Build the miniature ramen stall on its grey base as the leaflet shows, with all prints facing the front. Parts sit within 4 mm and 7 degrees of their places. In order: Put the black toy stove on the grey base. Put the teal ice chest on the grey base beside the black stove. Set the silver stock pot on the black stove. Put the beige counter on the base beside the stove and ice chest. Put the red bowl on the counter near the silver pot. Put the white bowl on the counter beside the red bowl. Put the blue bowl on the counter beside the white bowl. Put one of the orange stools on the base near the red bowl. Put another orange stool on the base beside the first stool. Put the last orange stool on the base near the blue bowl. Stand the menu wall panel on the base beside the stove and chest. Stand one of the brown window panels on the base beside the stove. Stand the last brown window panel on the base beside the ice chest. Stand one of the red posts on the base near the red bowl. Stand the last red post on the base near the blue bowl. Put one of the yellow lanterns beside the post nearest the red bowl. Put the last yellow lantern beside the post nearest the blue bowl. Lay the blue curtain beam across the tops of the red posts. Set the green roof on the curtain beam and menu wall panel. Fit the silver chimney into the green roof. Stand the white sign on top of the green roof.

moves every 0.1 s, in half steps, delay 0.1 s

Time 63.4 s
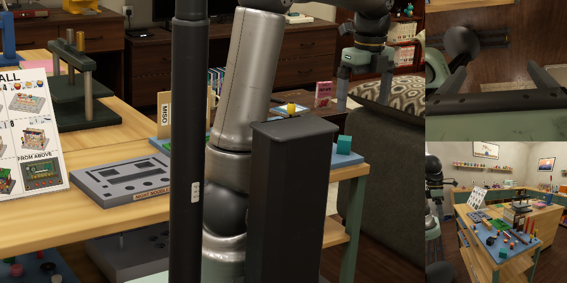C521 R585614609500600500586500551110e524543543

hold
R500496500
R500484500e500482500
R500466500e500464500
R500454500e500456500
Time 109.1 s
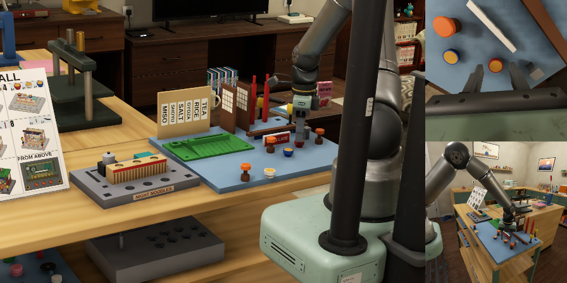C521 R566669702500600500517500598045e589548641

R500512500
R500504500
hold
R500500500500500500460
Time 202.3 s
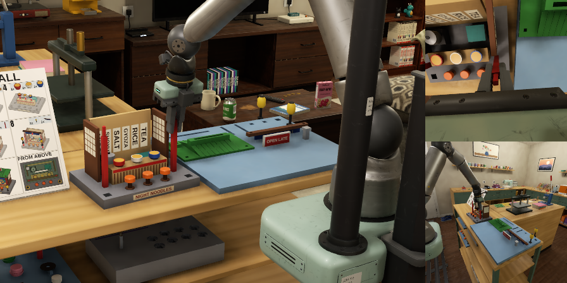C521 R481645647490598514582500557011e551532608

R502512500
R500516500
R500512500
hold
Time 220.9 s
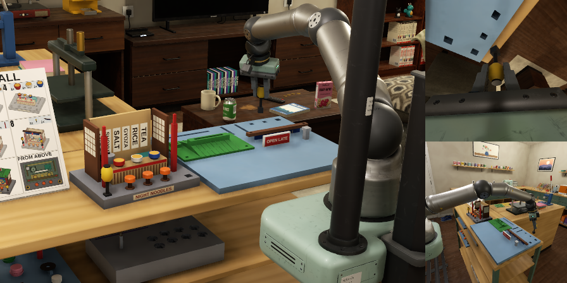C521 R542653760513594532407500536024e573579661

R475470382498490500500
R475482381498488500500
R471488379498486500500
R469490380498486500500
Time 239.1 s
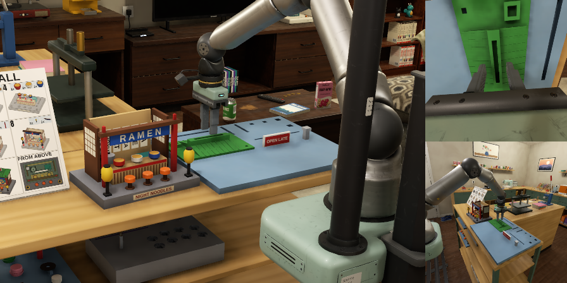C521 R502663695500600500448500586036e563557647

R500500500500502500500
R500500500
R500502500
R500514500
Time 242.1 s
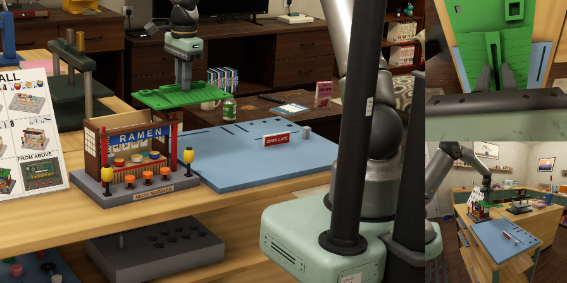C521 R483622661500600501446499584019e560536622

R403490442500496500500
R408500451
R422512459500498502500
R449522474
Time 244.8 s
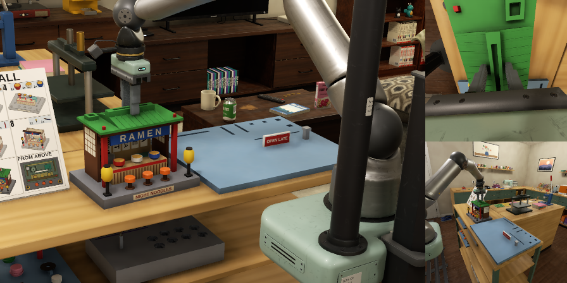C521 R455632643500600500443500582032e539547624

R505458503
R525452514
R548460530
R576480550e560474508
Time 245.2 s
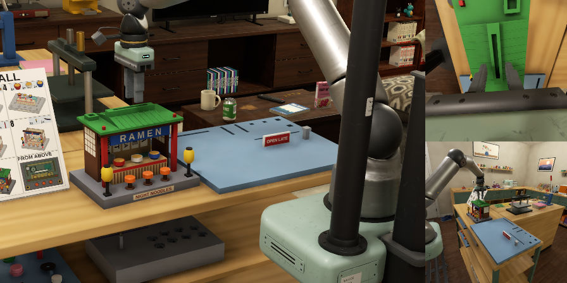C521 R459624646500600500443500582032e542544622

R596498562500502500500
R603512569
R603520567500502500503
R603528565
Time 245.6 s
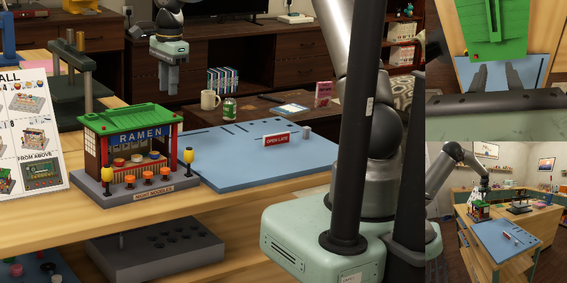C521 R479624659500600500444500583034e556538623

R603530567
R603528565500502498500
R603530565
R603530567500504500500
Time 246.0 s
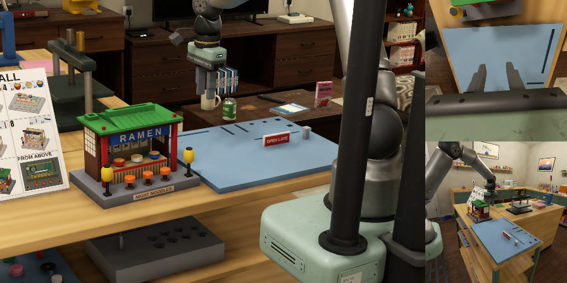C521 R505631676500600500445500583035e571536625

R603530567e550508520
R601530566500502500500
R601530566
R601530566500502500500
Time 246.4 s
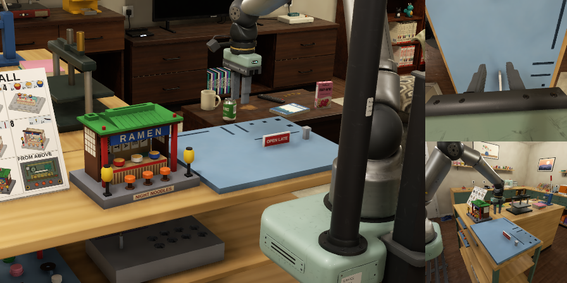C521 R528638690500600500446500584035e581538630

R603532565
R603532565502502500500
R601534566
R598538564500502500500
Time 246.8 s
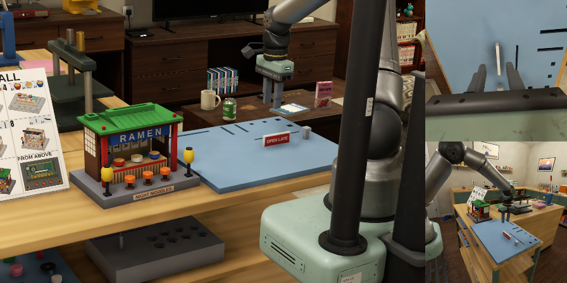C521 R550645705500600500448500585035e590543636

R596544562
R587552556
R573558548502502498500
R548554532
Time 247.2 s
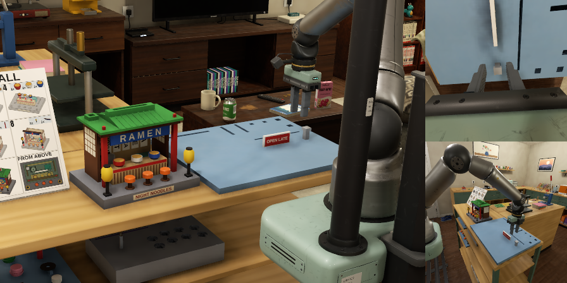C521 R568655716500600499448500586035e597550642

R523544514
R507524505e512516510
Re509506505
R500500500
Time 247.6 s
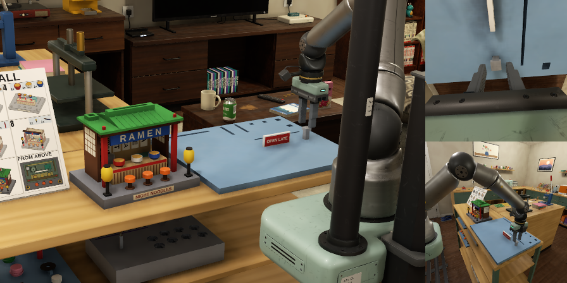C521 R573663719500600500449500586035e600557647

hold
hold
hold
R500514500
R500528500
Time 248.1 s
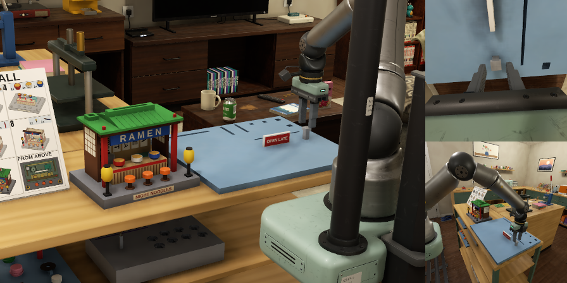C521 R573663719501600500449500586035e601557648

R500534500
R500530500
R500522500
R498514500
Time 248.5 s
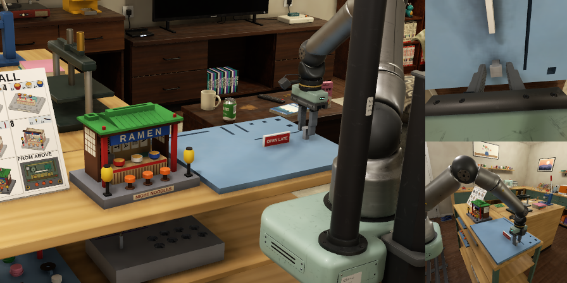C521 R573669719501600500449500586035e600560650

hold
hold
R500500500500500500465
hold
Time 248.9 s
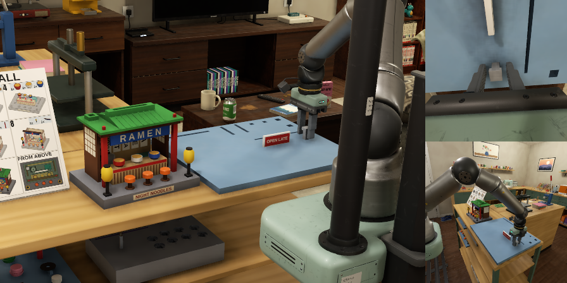C521 R572671719500600500449500586033e600561650

hold
hold
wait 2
R500480500
R496458499
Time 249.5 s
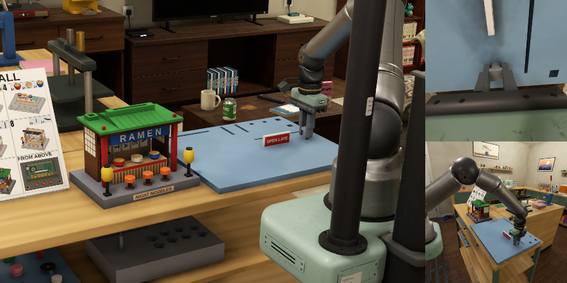C521 R572671719500600500449500586019e600560650

R476438490
R452430480
R426434470
R404444464498498500500
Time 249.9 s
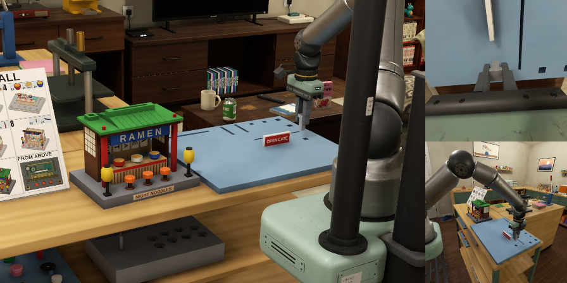C521 R567659717500600500449500586019e598554645

R393452460
R393460456
R391464456
R389468456500498500500
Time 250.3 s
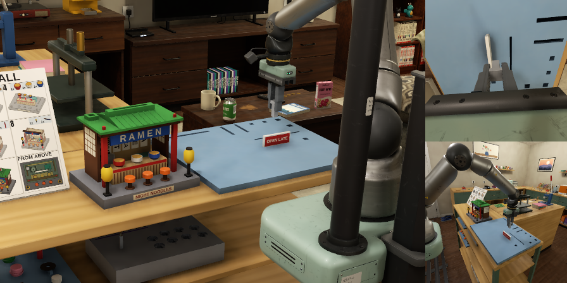C521 R542647707500600500448500586019e584546640

R389468456
R390468454500498502500
R392468450
R393470448500498500500
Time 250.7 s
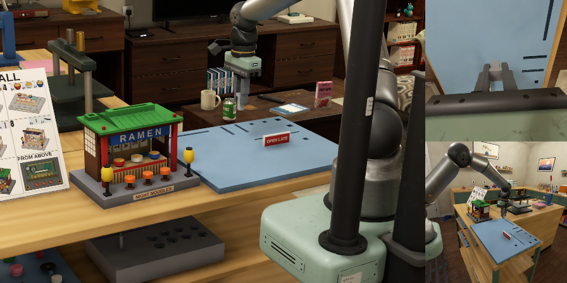C521 R520640698500600500447500585019e576544637

R395470445
R397470443500498500500e452504490
R398468439
R400470438500498500500
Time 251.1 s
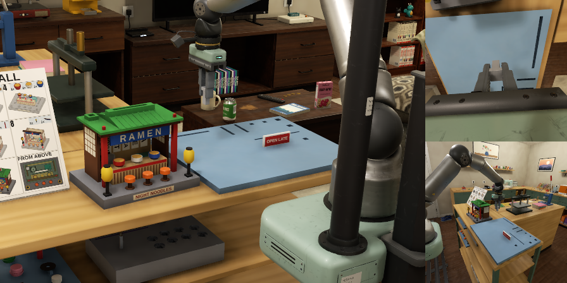C521 R494633685500600500446500584019e561544634

R401470434
R403470432500498500500
R404468429500496500500
R406470427
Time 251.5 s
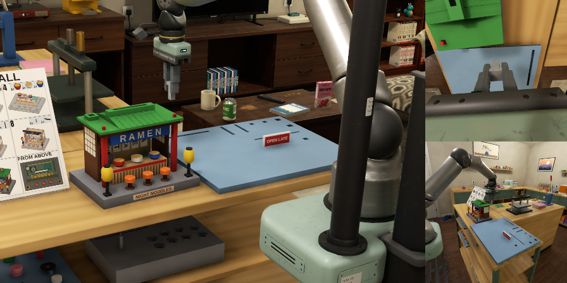C521 R472626670501600500445500583019e549546629

R406472425
R406472425500498502500
R406478425
R408486425
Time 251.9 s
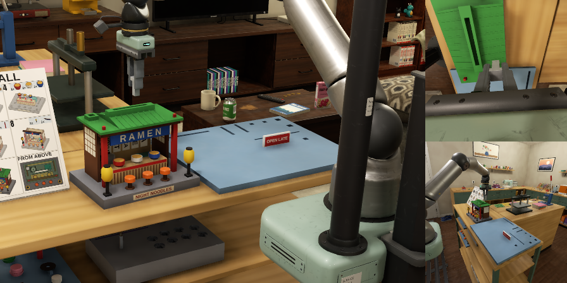C521 R454620655500600500444500583019e538549625

R415500430
R427514442
R453528464
R477536482
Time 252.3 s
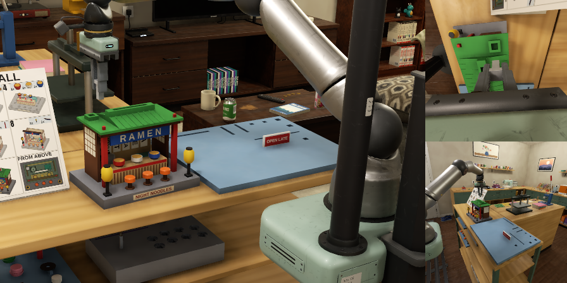C521 R434620639500600500443500582019e521558619

R493522493
R500508498
hold
hold
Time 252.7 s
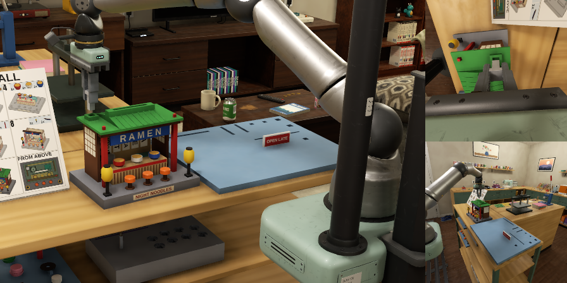C521 R433625638500600501443500582019e521559619

R500508502
R500514502
R500516502e500508510
R500512502
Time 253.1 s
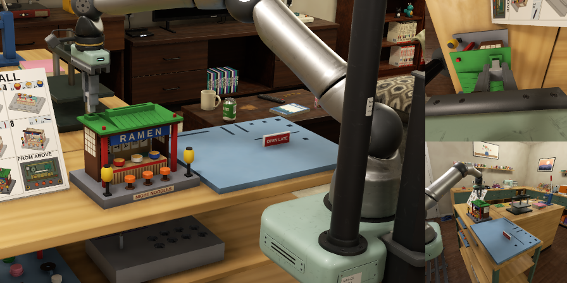C521 R433627638500600500443500582019e521560620

R500508502
R498504500
R500506498
R500508498
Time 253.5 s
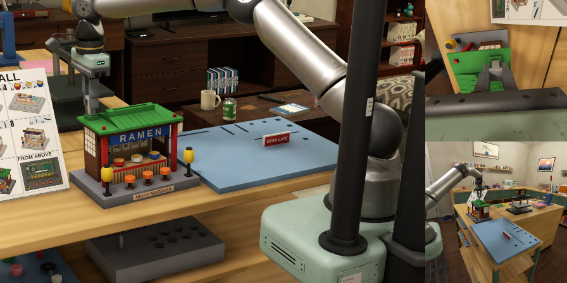C521 R433628638500600501443500582019e521560620

R502510498
R502512500
R502518500
R500522500
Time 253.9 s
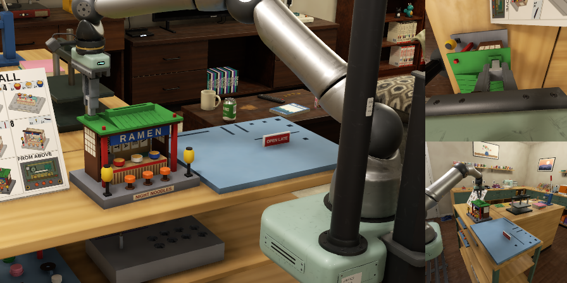C521 R433628638499600501443499582019e521560620

R500524498
hold
hold
R500504502
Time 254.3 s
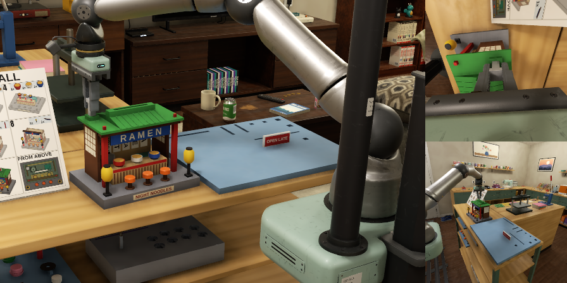C521 R433630638500600501443500582019e521560620

hold
R500504500500500498513
hold
hold
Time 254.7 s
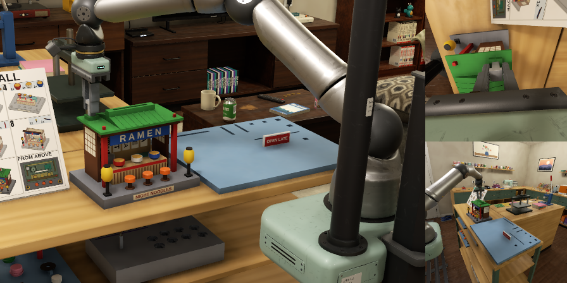C521 R433631638501600500443500582032e520561621

hold
hold
hold
R500480500
R500460502
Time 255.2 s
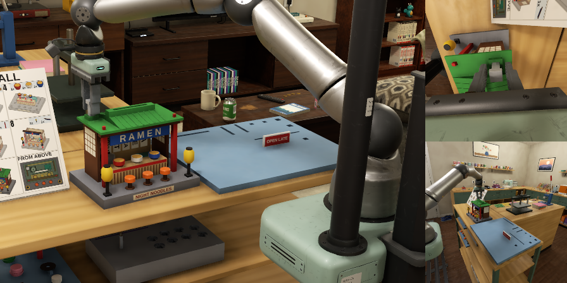C521 R433631638500600500443500582032e520561621

R504448501
R511448506
R536460520
R561474538
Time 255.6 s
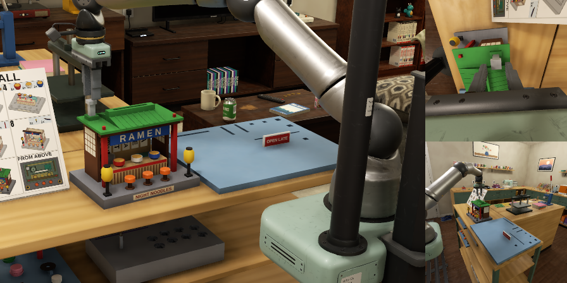C521 R434621639500600500443500582032e522558619

R586492550
R597510556
R604522559500502500500
R604528559500502500492
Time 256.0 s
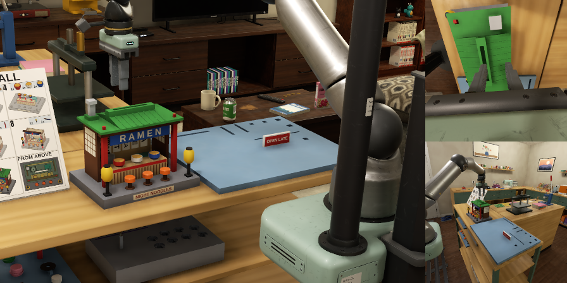C521 R454619651500600501443500582032e541546624

R599532558500502500500e570474518
R599534558
R602534559500502498500
R601534557
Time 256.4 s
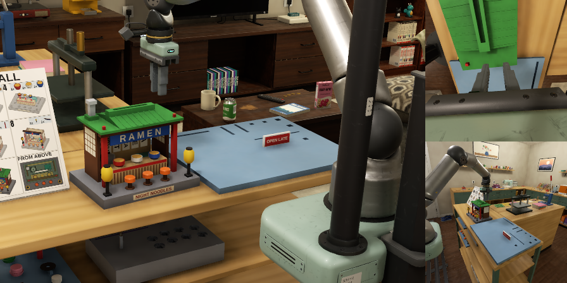C521 R476627663500600501445499583024e556540627

R599534558498502500500
R599534558498504500500
R599534558
R599534558
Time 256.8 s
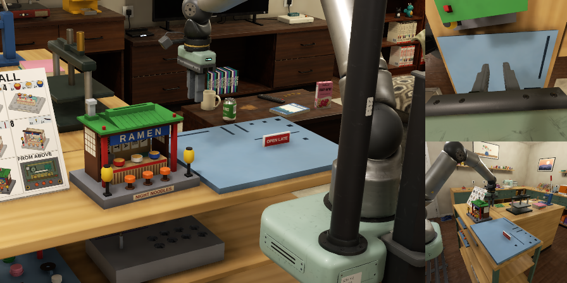C521 R498634676500600500446500584024e567539629

R602534559500502500500
R601536557
R599538558500502500500
R597540558e547518526
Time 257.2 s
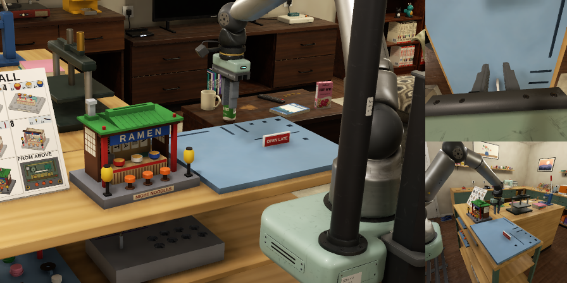C521 R518641687500600500447500585024e575540632

R597544556502502500500e546522529
R595548555e542526529
R581554547500502500500
R568560539
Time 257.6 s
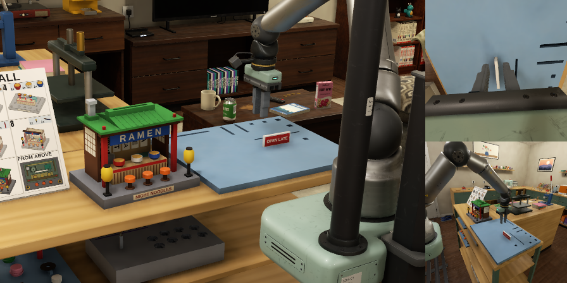C521 R539651700500600500448500586024e585544638

R543554525
R522542512
R507524505
hold
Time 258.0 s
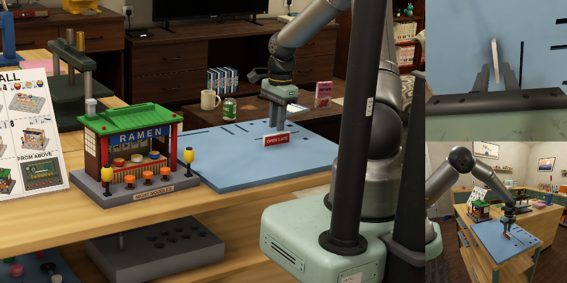C521 R550663706500600500449500586024e589551644

hold
hold
R500514500
R500530498
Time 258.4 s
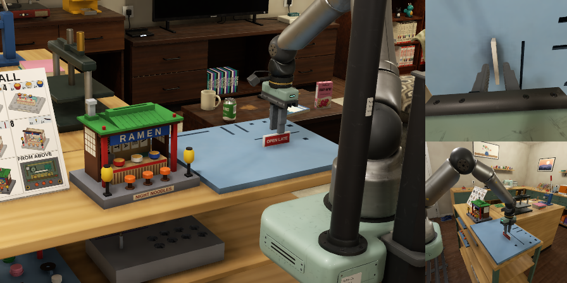C521 R550664706500600500449500586024e589552645

R500536498
R500532500
R500522500
R500514500
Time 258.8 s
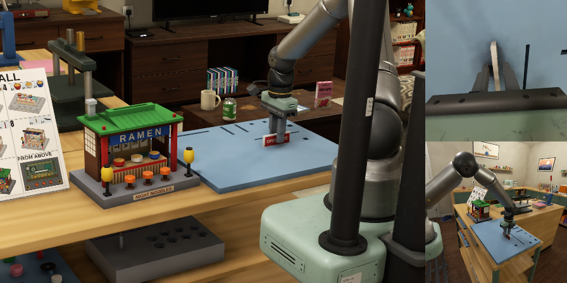C521 R550671706500600500449500586024e588555647

hold
hold
R500500500500500500476
hold
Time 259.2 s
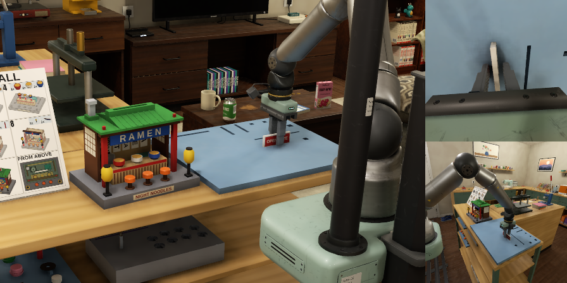C521 R550672706500600500449500586023e588555648

hold
hold
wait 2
R500480500
R498458498
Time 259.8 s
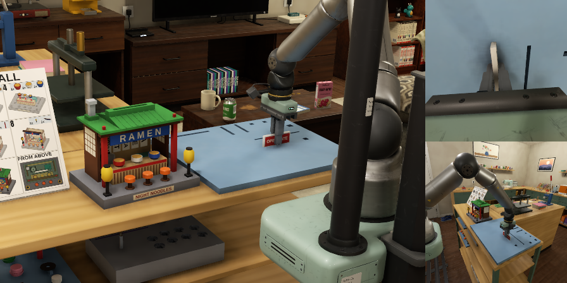C521 R550670706500600500449500586007e588554647

R481438487
R463428476
R441426462
R424432450498498500500
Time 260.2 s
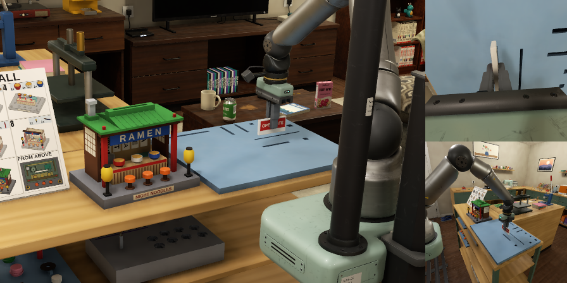C521 R542656701500600500449500586007e586546639

R413438444
R411444442498498502500
R408450441498498502500
R408454441498498502500
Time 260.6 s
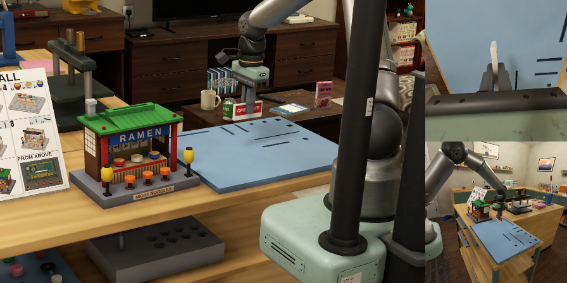C521 R523643688499600499447500585007e578539631

R406454441498498502500
R408454439498498502500e471490483
R408454439496498503500e471494485
R408456441496498503500e465496484
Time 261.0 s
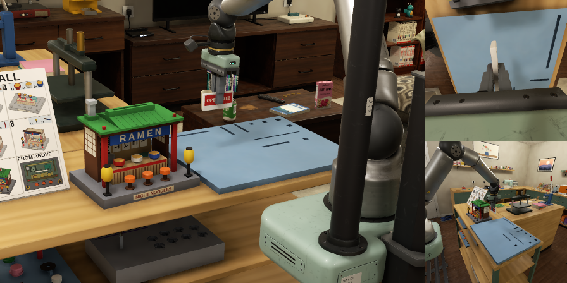C521 R505634676497600498446500584007e572537628

R406456441499496504500e463498484
R406454439e461500486
R406456439498498502500
R406460439498498502500
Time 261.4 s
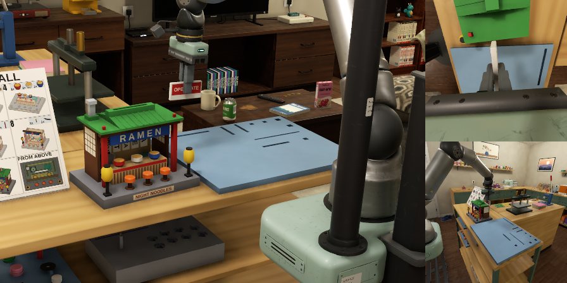C521 R482623661495600497444500583007e561537624

R406464437498498502500
R408470437498498502500
R415488444498498502500
R429504454
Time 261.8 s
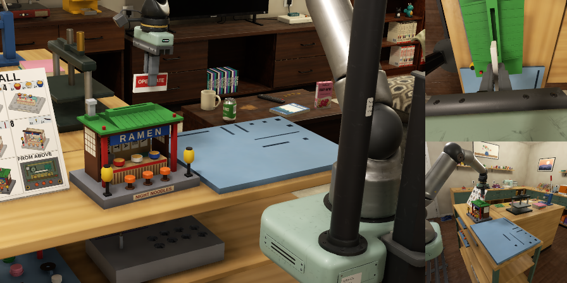C521 R462617648494600496443500582007e549540622

R454520471
R478530488
R493522497
hold
